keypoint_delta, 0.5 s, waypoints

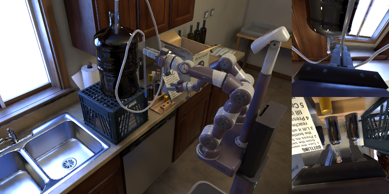R 172 917 1439, -79 34 51, -55 0 -84, 51. L -1 471 1079, -85 -17 50, -51 1 -86, 9. Base. Camera 2012, -1 57 82, 100 1 0

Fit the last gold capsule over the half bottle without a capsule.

R507571516510501508504502513 L500500500505500508496500493 B500500500
